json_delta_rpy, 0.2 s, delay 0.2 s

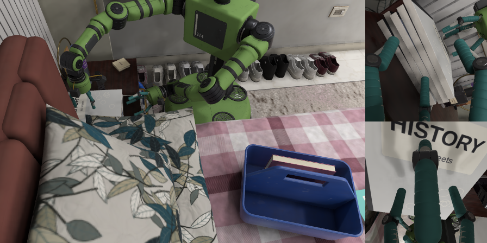R 628 -288 99, 0 0 -100, -1 -100 0, 80. L 502 -145 63, 93 -38 0, 0 0 100, 80. Camera 1043 480 1016, -51 -32 -80, -58 81 5

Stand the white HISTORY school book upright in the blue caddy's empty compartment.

{"right": {"position": {"x": 0.0, "y": 0.0, "z": -1.0}}, "left": {"position": {"x": -0.1, "y": -0.3, "z": 0.5}}}
